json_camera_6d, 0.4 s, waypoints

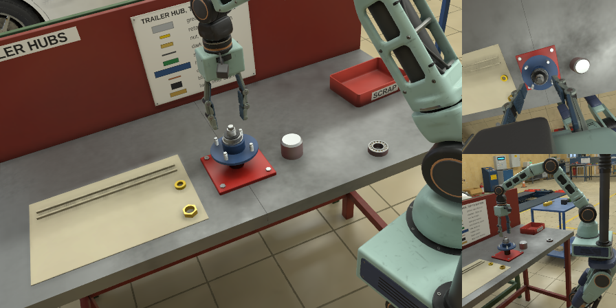R -7 -94 1078, 12 77 63, 92 -32 22, 66. Base. Camera 1619, -13 -77 -62
{"arm": {"position": [-0.007, -0.094, 1.078], "rotation": [-0.367, -0.552, 0.749, 0.923, -0.318, 0.218], "gripper": 0.066}, "base": [0.000, 0.000, 0.000]}

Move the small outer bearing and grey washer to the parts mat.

{"arm": {"position": [0.000, -0.063, 1.106], "rotation": [-0.369, -0.553, 0.747, 0.921, -0.322, 0.217], "gripper": 0.066}, "base": [0.000, 0.000, 0.000]}
